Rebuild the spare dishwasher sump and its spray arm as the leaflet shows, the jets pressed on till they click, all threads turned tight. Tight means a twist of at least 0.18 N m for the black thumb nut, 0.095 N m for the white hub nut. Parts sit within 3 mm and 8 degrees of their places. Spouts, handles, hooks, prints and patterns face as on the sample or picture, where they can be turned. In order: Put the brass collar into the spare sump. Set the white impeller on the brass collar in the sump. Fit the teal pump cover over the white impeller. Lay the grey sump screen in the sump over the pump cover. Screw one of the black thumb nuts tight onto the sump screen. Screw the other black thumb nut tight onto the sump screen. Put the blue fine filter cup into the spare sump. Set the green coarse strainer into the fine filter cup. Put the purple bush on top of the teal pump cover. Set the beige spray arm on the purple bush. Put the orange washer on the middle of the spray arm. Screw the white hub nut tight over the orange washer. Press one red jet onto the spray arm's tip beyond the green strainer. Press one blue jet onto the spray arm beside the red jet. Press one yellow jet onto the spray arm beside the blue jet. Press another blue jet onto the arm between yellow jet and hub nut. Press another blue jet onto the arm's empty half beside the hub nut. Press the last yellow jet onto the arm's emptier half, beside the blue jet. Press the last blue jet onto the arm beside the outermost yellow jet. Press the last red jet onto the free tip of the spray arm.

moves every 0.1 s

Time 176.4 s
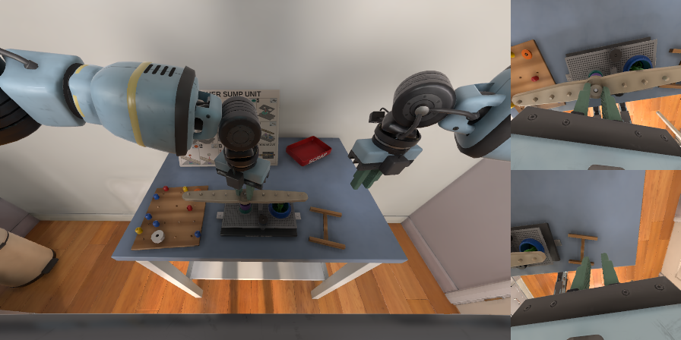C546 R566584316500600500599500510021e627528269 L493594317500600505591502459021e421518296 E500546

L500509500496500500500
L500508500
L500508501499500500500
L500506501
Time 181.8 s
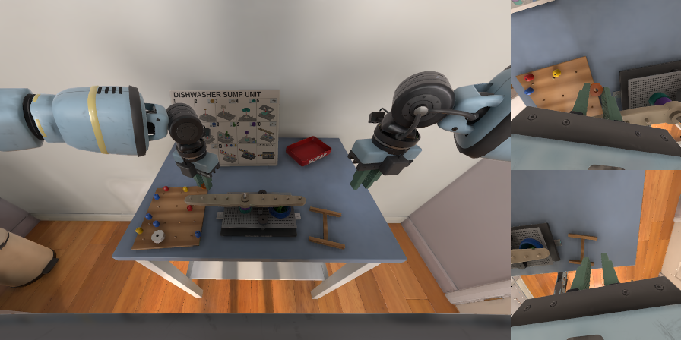C546 R566584317500600500599500510021e627529269 L462603332500600500591500459023e400527291 E500546

L536472482
L538475481
L540478480e526484506
L541481480e530483505
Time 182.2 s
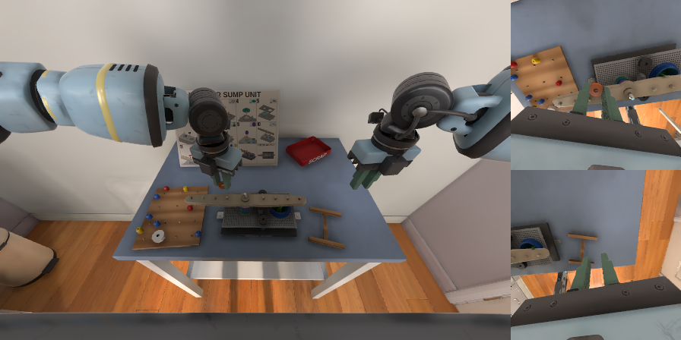C546 R566584317500600501599500510021e627529270 L480593324500600500591500459023e409521293 E500546

L540484481
L536490481
L525498488
L512508494
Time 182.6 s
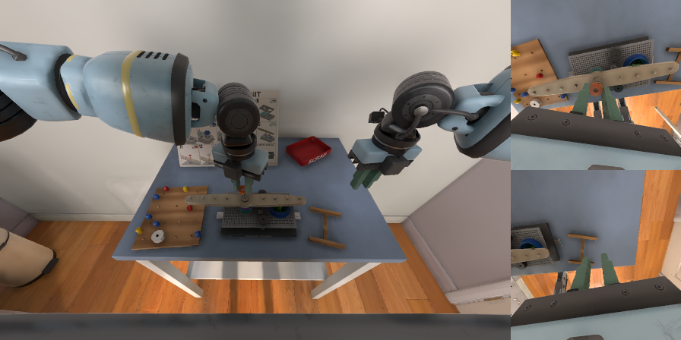C546 R566584317500600501599500510021e627528269 L492589318500600500591500459023e420517295 E500546

L503508499
hold
L500500500
hold
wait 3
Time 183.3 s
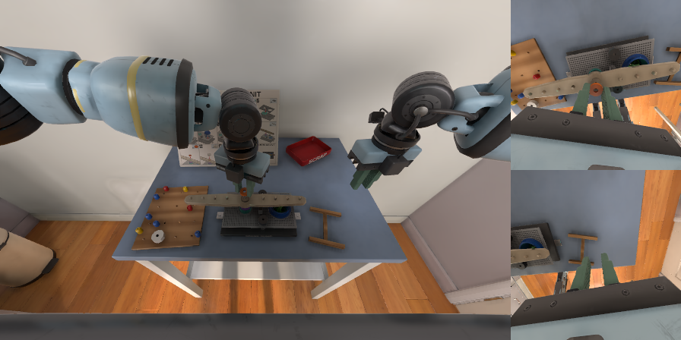C546 R566584317500600500599500510021e627529269 L493591317500600500591500459023e421518296 E500546

L500502500
L500504499500499500500
L500505499
L501504500
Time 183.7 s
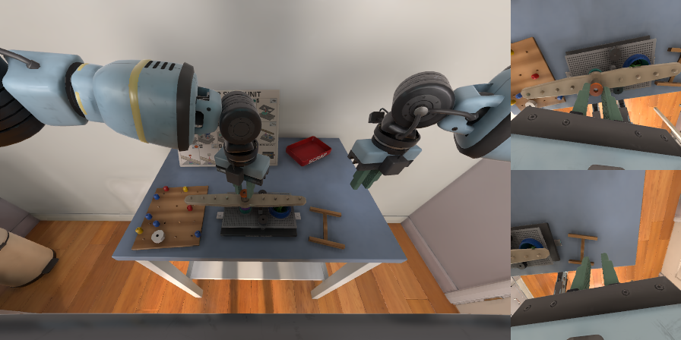C546 R566584317500600500599500510021e627529269 L493593317500600500591500459023e421518296 E500546

L501504500
L500504500
hold
hold
hold
